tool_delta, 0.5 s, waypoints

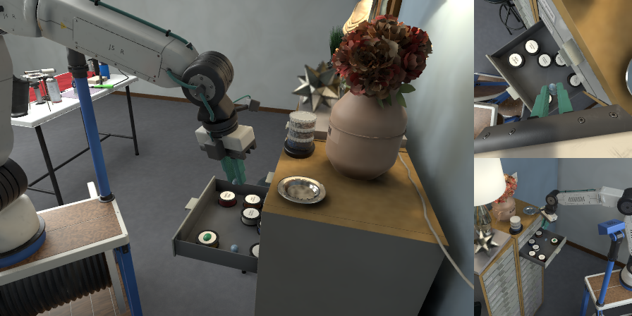R 6 354 573, 24 97 10, 79 -13 -60, 16. Camera 519, 1 47 88, 100 -2 0

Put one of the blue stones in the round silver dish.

R521608447489532546496
